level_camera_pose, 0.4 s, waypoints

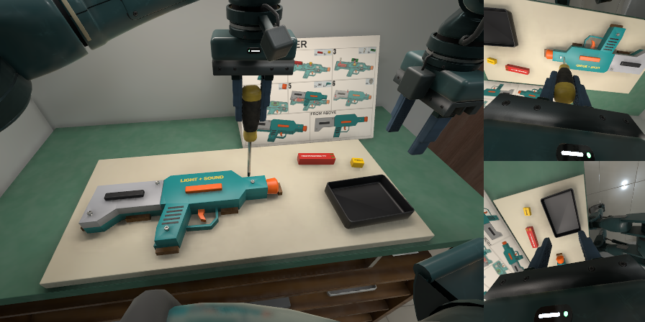R 277 237 316, 1 100 0, 12 0 -99, 52. L 15 207 340, 0 100 1, -100 0 -2, 29. Base. Head -19 43. Camera 459, 0 68 73, 100 0 0
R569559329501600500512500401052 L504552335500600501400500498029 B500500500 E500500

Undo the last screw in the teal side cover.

L506555336500600501402500519000
